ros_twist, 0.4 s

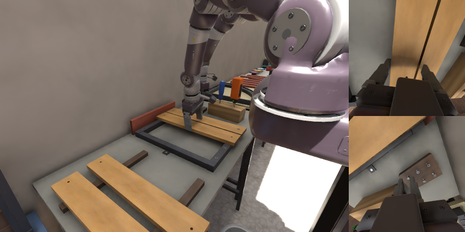R 509 -307 69, -1 0 -100, 93 -37 -1, 18. L 415 -91 54, 1 -22 -98, -1 -98 22, 84. Base. Camera 59 528 406, 55 -72 -41, -80 -60 -1

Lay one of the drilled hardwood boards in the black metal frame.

right_twist: {linear: {x: 0.000, y: -0.001, z: 0.000}, angular: {x: 0.00, y: 0.00, z: 0.00}}
right_gripper: {position: 0.018}
left_twist: {linear: {x: 0.000, y: -0.015, z: 0.000}, angular: {x: 0.00, y: 0.00, z: 0.00}}
left_gripper: {position: 0.084}
cmd_vel: {linear: {x: 0.000, y: 0.000}, angular: {z: 0.000}}
